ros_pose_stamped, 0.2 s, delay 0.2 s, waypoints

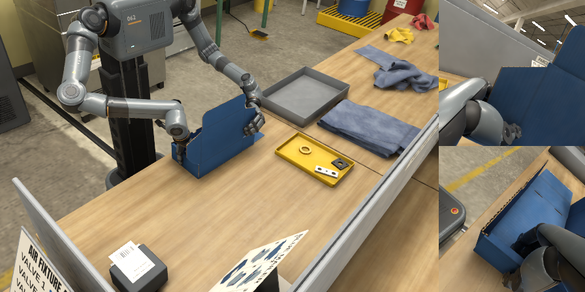R 502 -141 848, 1 -30 -95, -4 95 -30, 18, tips 17 40 123, 26 74 124, 6 74 123, -15 73 121. L 590 105 942, 12 -91 -39, -97 -3 -24, 0, tips 18 -41 123, 24 -56 124, 6 -52 125, -13 -49 122. Base. Camera 1296 -775 1804, -52 55 -65, 69 72 5
right_pose: {position: {x: 0.5019, y: -0.1413, z: 0.8482}, orientation: {x: -0.023, y: 0.988, z: -0.150, w: 0.003}}
right_gripper: {position: 0.0179}
right_thumb: {thumb_x: 0.0170, thumb_y: 0.0398, thumb_z: 0.1230}
right_index: {index_x: 0.0260, index_y: 0.0741, index_z: 0.1239}
right_middle: {middle_x: 0.0056, middle_y: 0.0744, middle_z: 0.1234}
right_ring: {ring_x: -0.0149, ring_y: 0.0726, ring_z: 0.1205}
left_pose: {position: {x: 0.5904, y: 0.1049, z: 0.9418}, orientation: {x: 0.552, y: -0.625, z: 0.460, w: 0.307}}
left_gripper: {position: 0.0000}
left_thumb: {thumb_x: 0.0175, thumb_y: -0.0410, thumb_z: 0.1229}
left_index: {index_x: 0.0243, index_y: -0.0557, index_z: 0.1244}
left_middle: {middle_x: 0.0056, middle_y: -0.0523, middle_z: 0.1251}
left_ring: {ring_x: -0.0127, ring_y: -0.0486, ring_z: 0.1217}
base: {forward: 0.0000, left: 0.0000, turn_left: 0.000}

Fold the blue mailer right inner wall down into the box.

right_pose: {position: {x: 0.5042, y: -0.1386, z: 0.8467}, orientation: {x: -0.023, y: 0.990, z: -0.136, w: 0.000}}
right_gripper: {position: 0.0017}
right_thumb: {thumb_x: 0.0210, thumb_y: 0.0651, thumb_z: 0.1114}
right_index: {index_x: 0.0253, index_y: 0.0646, index_z: 0.1220}
right_middle: {middle_x: 0.0056, middle_y: 0.0727, middle_z: 0.1225}
right_ring: {ring_x: -0.0149, ring_y: 0.0747, ring_z: 0.1205}
left_pose: {position: {x: 0.5905, y: 0.1027, z: 0.9331}, orientation: {x: 0.556, y: -0.625, z: 0.452, w: 0.311}}
left_thumb: {thumb_x: 0.0176, thumb_y: -0.0651, thumb_z: 0.1119}
left_index: {index_x: 0.0232, index_y: -0.0386, index_z: 0.1165}
left_middle: {middle_x: 0.0056, middle_y: -0.0428, middle_z: 0.1198}
left_ring: {ring_x: -0.0122, ring_y: -0.0424, ring_z: 0.1186}
base: {forward: 0.0000, left: -0.0002, turn_left: 0.000}
